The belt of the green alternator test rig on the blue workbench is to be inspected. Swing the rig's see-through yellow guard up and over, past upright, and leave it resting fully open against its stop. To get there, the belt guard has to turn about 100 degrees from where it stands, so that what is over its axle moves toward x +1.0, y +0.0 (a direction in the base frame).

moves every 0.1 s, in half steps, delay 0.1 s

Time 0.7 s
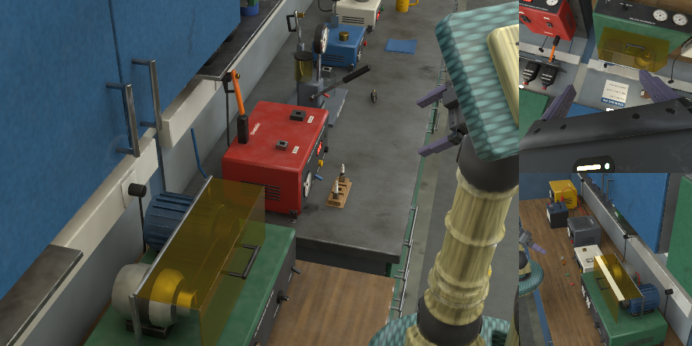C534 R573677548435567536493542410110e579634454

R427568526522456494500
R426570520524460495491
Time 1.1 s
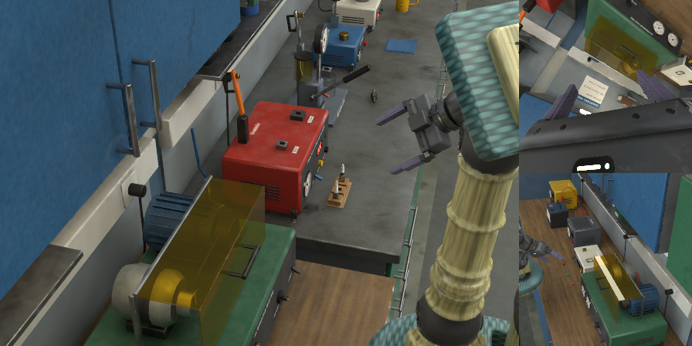C534 R557692553428565525522556420101e582633463

R429574510521466498500
R428574507520470497489
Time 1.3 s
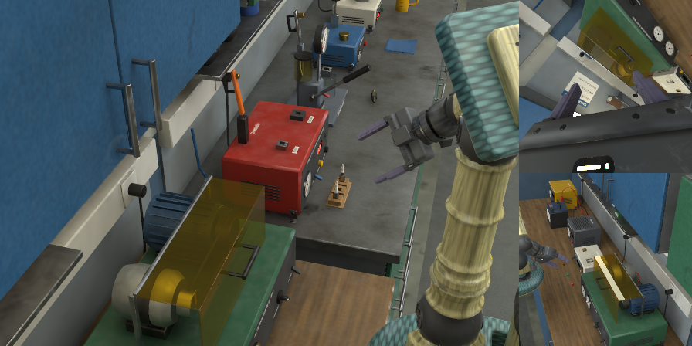C534 R549701554426564521533562429090e582632469

R429576503520470497500
R430576498521472498489
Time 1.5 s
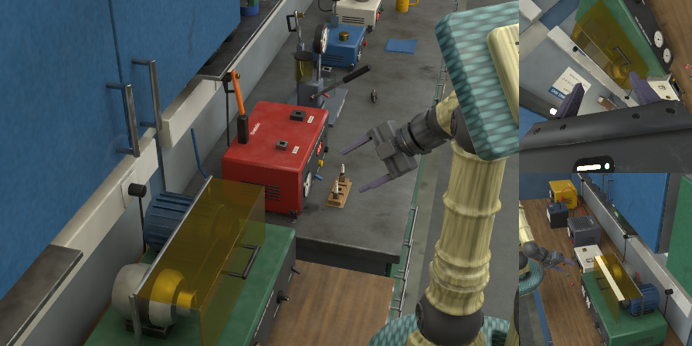C534 R541709555424563517542566438079e582633475

R429576496520474500500
R431576492517474500489
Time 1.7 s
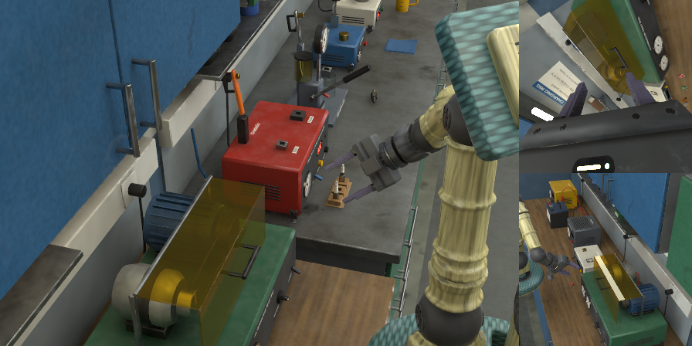C534 R533718554423562513548571448068e580633482

R433578491517474500500
R432578488517476500489
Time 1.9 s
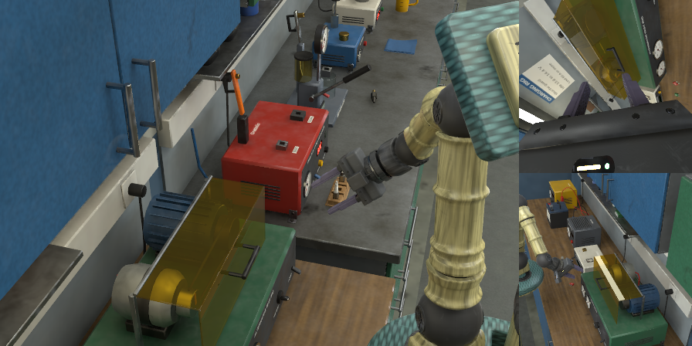C534 R526726553422562509553574458057e578634490

R433578483514478501500e480526579
R434578482513478502500
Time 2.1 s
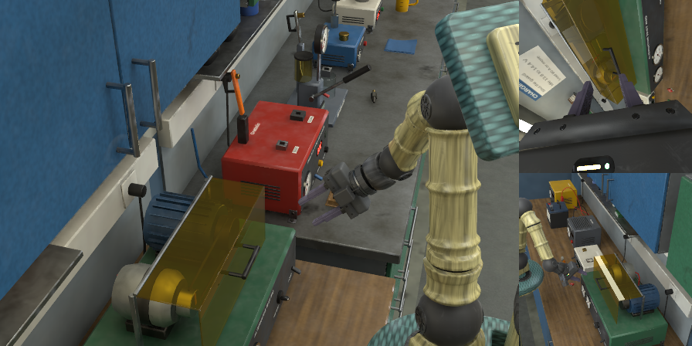C534 R518735552421561506556576467046e575637499

R443568483512482501500
R452556485509486501500
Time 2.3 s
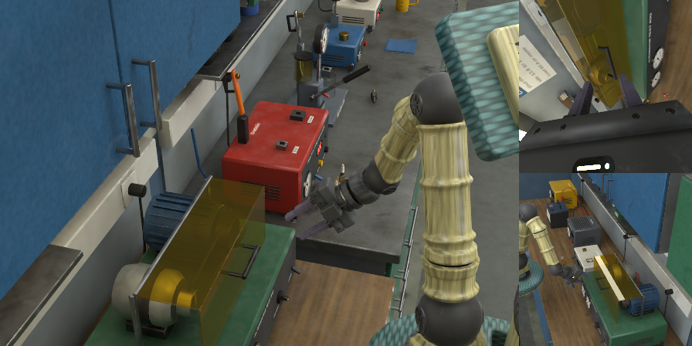C534 R511744550420560502558578475046e573640508

R467538488504490501500
R479522492503494500497
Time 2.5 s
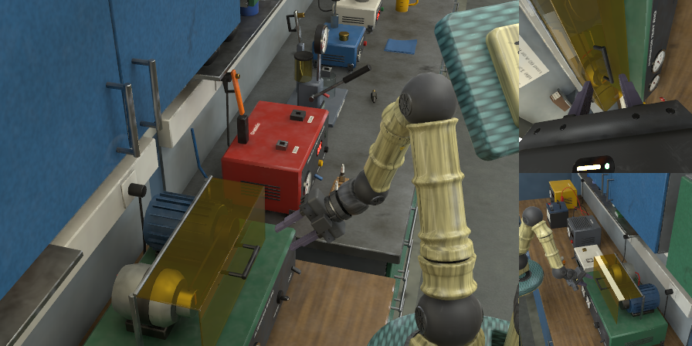C534 R506749548420560500558579480046e570644515

R490510497503498500497
R497504498500498500497
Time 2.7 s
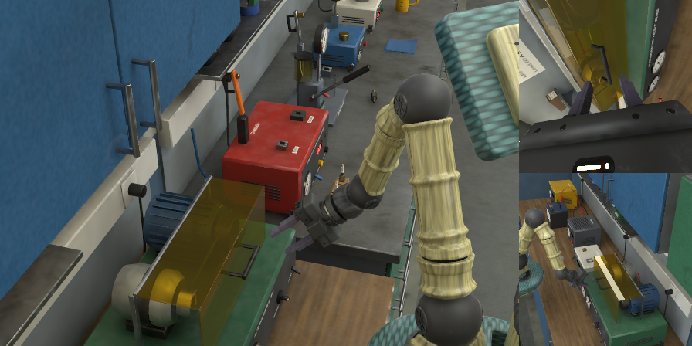C534 R504751548420560499559579482043e568645518

hold
hold
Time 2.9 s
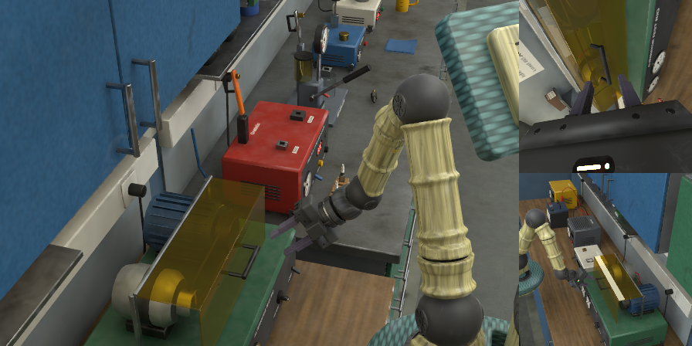C534 R504752548420560499559579482043e567646518

hold
hold
R493506500
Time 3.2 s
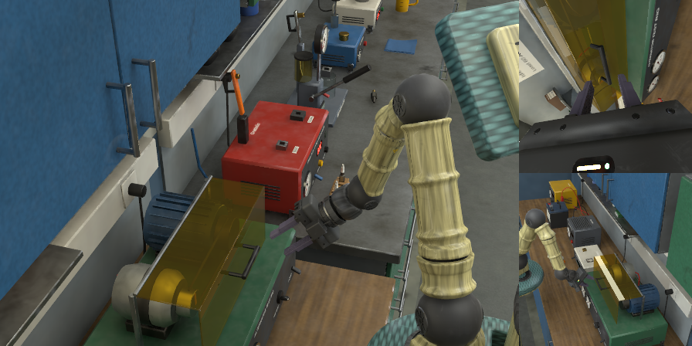C534 R504752548420560499559579482043e567646518

R483514500500500500496
R464526499
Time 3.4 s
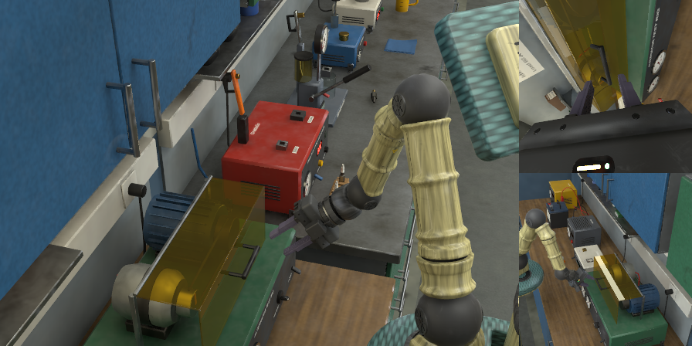C534 R503752548420560499559579482043e567646519

R452536495502500501493
R449540492
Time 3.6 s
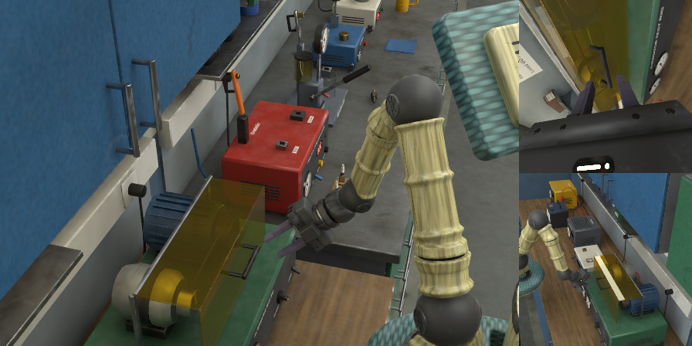C534 R499755547420560498559579482039e564648521

R448542497500502500497
R452536502
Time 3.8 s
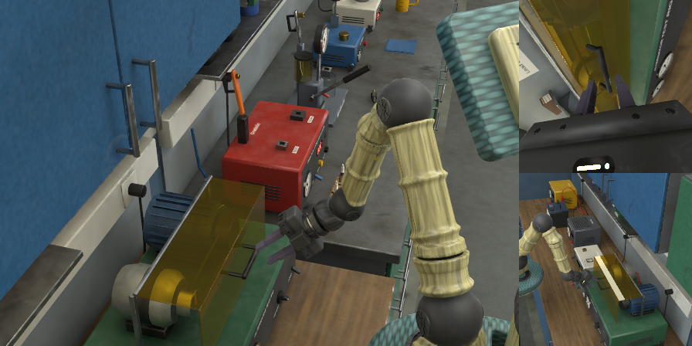C534 R493759546420560499559579482032e560652525

R463526503
R481516499
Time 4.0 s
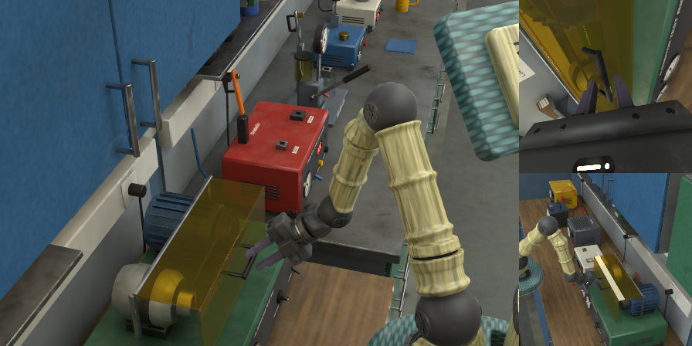C534 R487764547420560499559579482029e555655528

R487508498
R490504497
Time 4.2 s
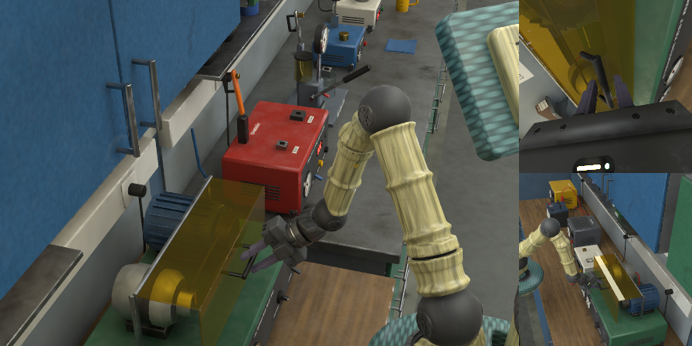C534 R485766547420560499559579481029e553657530

hold
hold
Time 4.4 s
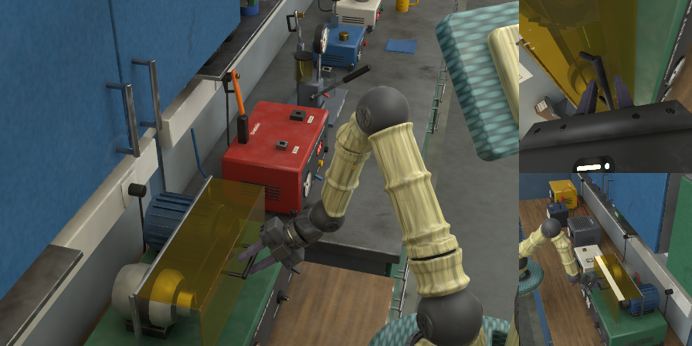C534 R484766547420560499559579482029e552658530

R501498498500500500471
R500500500
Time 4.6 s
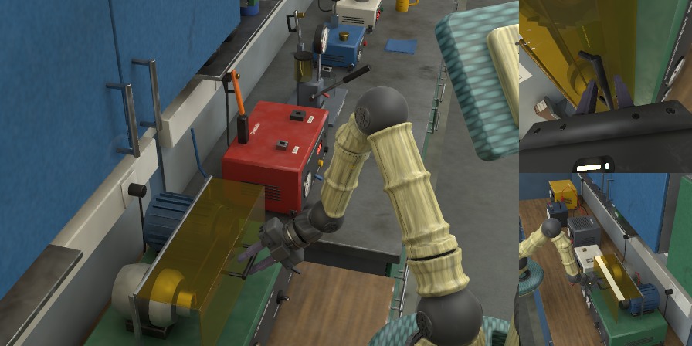C534 R484766547420560499559579482029e552658530

hold
hold
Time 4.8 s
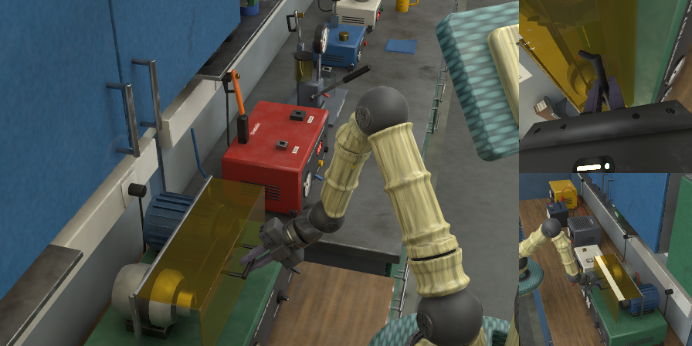C534 R484766546420560499559579482012e552658530

hold
hold
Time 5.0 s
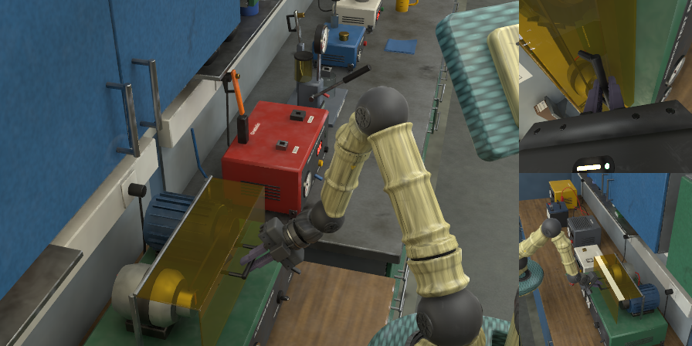C534 R484766546420560499559579481012e552658530

R503492500
R504480498
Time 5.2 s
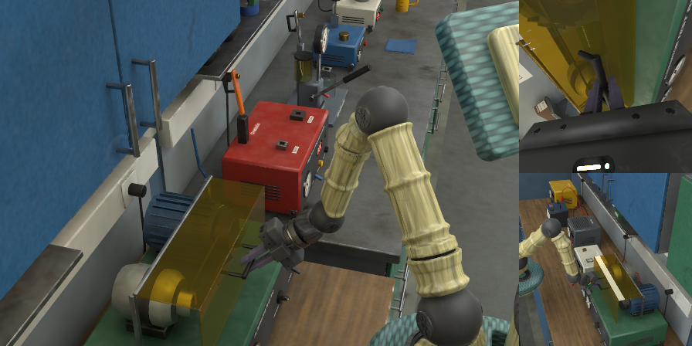C534 R484766546420560499559579481012e552658530

R507456497501498498500
R510436497501498498500
